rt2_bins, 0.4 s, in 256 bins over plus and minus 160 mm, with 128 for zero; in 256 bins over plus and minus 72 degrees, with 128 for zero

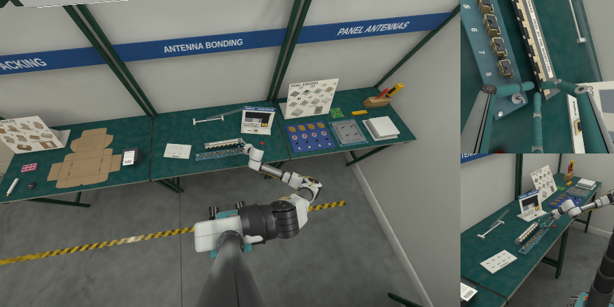R 612 -188 33, 66 22 -72, 61 -71 35, 15, tips 0 -14 199, 12 7 200, -12 7 199. Base. Camera 37 -18 1160, 41 -6 -91, -16 -99 0

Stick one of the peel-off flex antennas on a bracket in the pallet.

0 131 130 127 128 128 128 233 128 128 128 128 128 128 128 128 128 128 128 128
